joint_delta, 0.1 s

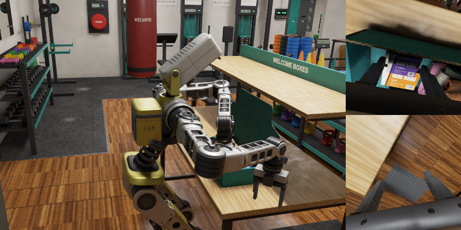R joints 83 97 -88 120 -92 86 -21, 305 -424 80, 0 0 -100, 70 -71 0, 80. L joints 97 -9 -103 104 88 -77 113, 268 -111 58, 9 0 -100, 1 100 0, 69. Torso joints 315. Base. Camera -286 -1321 750, 23 91 -33, 97 -24 2

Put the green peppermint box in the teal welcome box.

L520509532506527476494500 B500500500
